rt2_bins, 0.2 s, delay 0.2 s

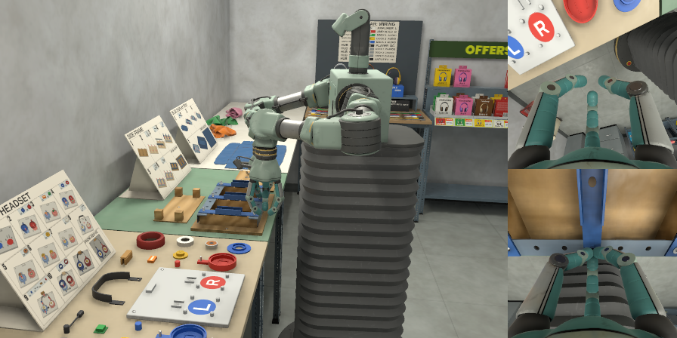R 346 -46 71, 0 0 -100, -57 -82 0, 1, tips 0 -7 147, 8 5 147, -7 4 147. L 314 411 187, 0 0 -100, 0 -100 0, 21, tips 0 19 146, 16 -9 147, -16 -9 147. Base. Camera 276 1729 702, 5 -96 -29, -100 -6 1

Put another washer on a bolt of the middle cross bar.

0 128 128 128 128 128 128 251 128 123 129 132 130 130 123 131 129 128 128 128 128 128 128 217 128 128 128 128 128 128 128 128 128 128 128 128
